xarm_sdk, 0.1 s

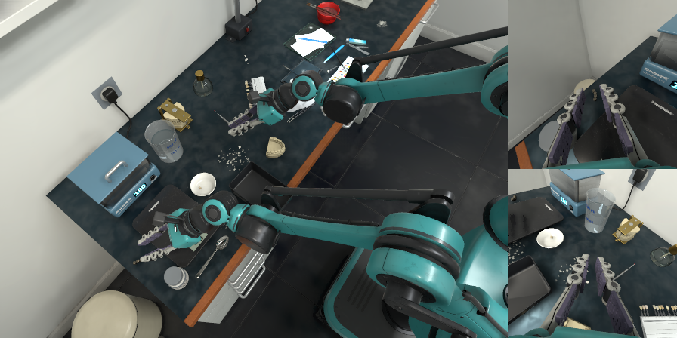R 804 26 125, 60 48 -64, 62 -78 0, 15. L 770 439 95, 51 66 -55, 81 -58 5, 30. Camera 415 401 887, 30 -34 -89, -80 -60 -4
right.set_servo_cartesian([804.5, 25.7, 124.6, -179.8, -50.0, 38.2])
right.set_gripper_position(107)
left.set_servo_cartesian([769.9, 439.0, 95.0, 174.6, -56.5, 58.7])
left.set_gripper_position(223)

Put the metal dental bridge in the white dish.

right.set_servo_cartesian([804.5, 25.6, 124.6, -179.7, -50.0, 38.2])
left.set_servo_cartesian([776.6, 440.5, 67.3, 179.8, -50.2, 57.9])
